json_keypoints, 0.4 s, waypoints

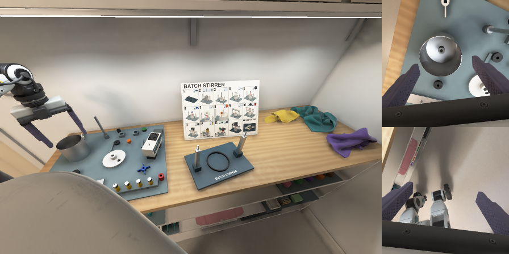R 360 -280 1129, 0 0 -100, -43 -90 0, 128. L 180 696 978, 0 -2 -100, 96 -27 1, 106. Base. Head 33 40. Camera 141 47 1359, 64 42 -64, 54 -84 0
{"right": {"points": [360.1, -280.1, 1248.8, 391.9, -213.1, 1128.8, 328.6, -347.0, 1128.7]}, "left": {"points": [179.7, 698.2, 1097.6, 240.9, 679.5, 978.1, 119.5, 713.0, 977.1]}, "base": [0.0, 0.0, 0.000], "head": [0.575, 0.698]}

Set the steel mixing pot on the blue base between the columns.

{"right": {"points": [360.6, -279.3, 1249.3, 392.3, -212.4, 1129.3, 329.1, -346.2, 1129.2]}, "left": {"points": [176.1, 710.0, 1089.6, 236.5, 692.7, 969.5, 115.4, 727.6, 969.7]}, "head": [0.569, 0.698]}
